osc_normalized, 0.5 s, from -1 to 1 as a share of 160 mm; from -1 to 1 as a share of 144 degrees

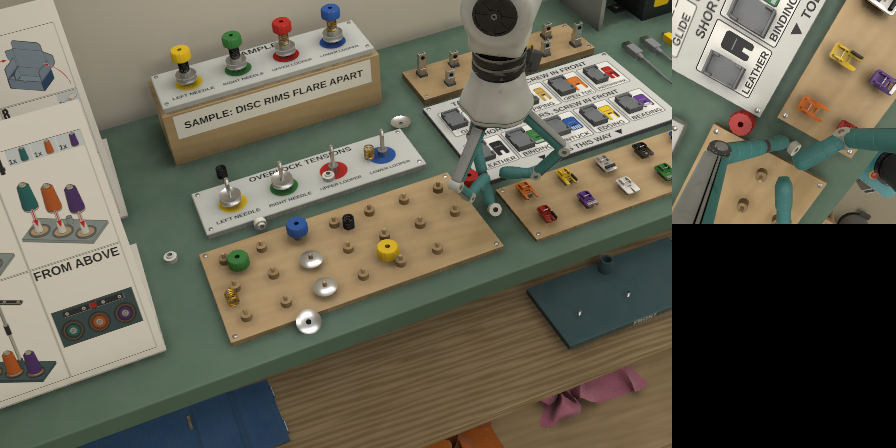R 64 -603 7, 0 0 -100, -14 99 0, 8, tips 0 0 200, 14 8 146, -14 8 146. Base. Camera 368 112 732, -10 -71 -70, -97 22 -9

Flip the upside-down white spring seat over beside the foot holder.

[-0.008, 0.056, 0.092, 0.000, 0.000, 0.000, 0.90, 0.000, 0.000, 0.000, 0.000, 0.000, 0.000, 0.000, 0.000, 0.000, 0.000, 0.000, 0.000]
